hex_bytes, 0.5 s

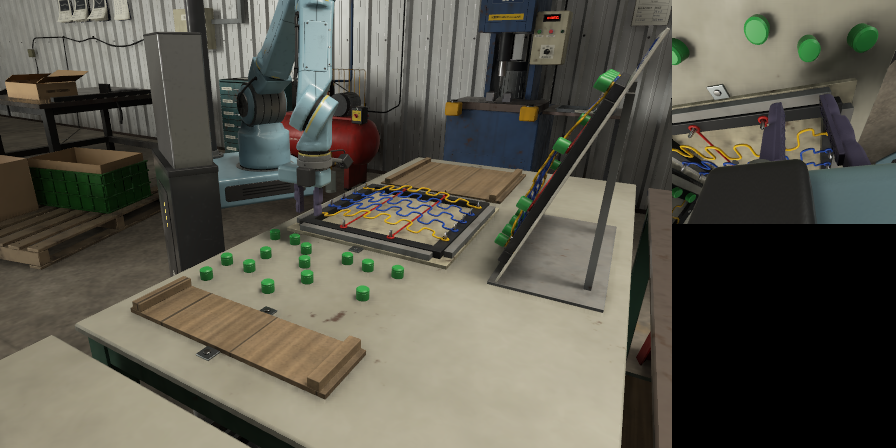R -42 310 897, 0 100 0, -87 0 49, 32. Base. Camera 375, 0 36 93, 100 0 0

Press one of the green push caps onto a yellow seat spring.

9518CC8DB8067F98688E5800800800
